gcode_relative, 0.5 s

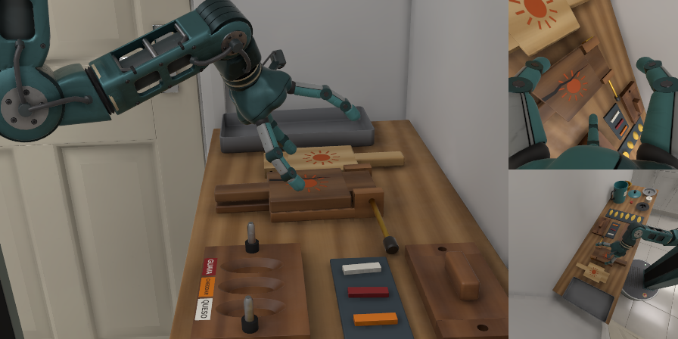R 417 67 100, 63 -13 -76, 20 -92 32, 140, tips 0 -79 152, 68 39 152, -68 39 152. Base. Camera 153 -772 453, 18 90 -40, 97 -22 -5

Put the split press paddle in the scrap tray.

G91 G1 X5.4 Y-0.3 Z-14.9 A0.0 B0.0 C0.0 S141.2
